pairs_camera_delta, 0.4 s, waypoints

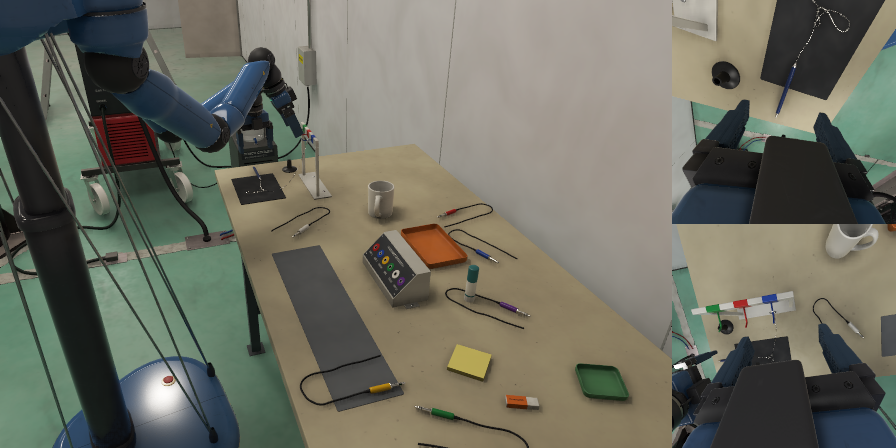R -131 -299 1707, 36 73 58, 33 48 -81, 94. L -279 -267 1931, 0 86 50, -90 22 -38, 94. Base. Camera 850, 0 -86 -50

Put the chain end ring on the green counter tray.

R: position x=-4 y=-10 z=+13 rotation rx=+0.5 ry=+0.0 rz=-0.2 | L: position x=-4 y=-2 z=+8 rotation rx=+0.4 ry=+6.3 rz=+3.7 | base forward=+0 left=+0 turn_left=+0.0
